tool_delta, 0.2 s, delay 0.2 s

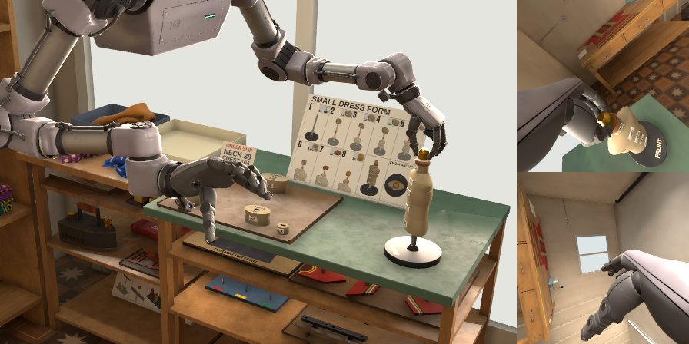R -28 495 1029, 42 32 -85, 75 -65 12, 96, tips 15 -12 123, 26 105 124, 5 106 125, -16 106 122, -40 102 103. L 427 605 1628, 1 100 1, -84 0 55, 19, tips 15 -30 124, 22 -65 125, 5 -63 124, -12 -43 55, -28 -40 51. Base. Camera 896, 1 38 93, 100 -2 0

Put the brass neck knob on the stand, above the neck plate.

R499500500500500500500t500500500i500500500r500500500 L500501500501501604485t503487496i499510497m500506498r500500500l500501501 B500500500
